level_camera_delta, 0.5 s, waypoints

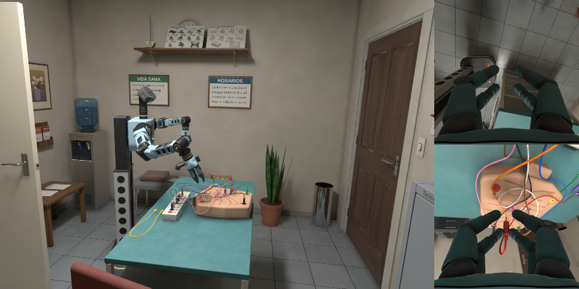R -85 486 1494, 46 88 14, -11 -10 99, 17, tips 18 -16 131, 19 16 131, -19 10 131, -19 -12 131. L -272 487 2476, -1 100 10, 99 0 10, 24, tips 19 20 131, 19 -20 131, -19 -20 131, -19 21 132. Base. Camera 693, 0 19 98, 100 -2 0

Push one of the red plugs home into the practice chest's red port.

R496583474488482503499i500500500m500487494r499515493 L500500500500500500499i500500500m500500500r500500500 B500500500
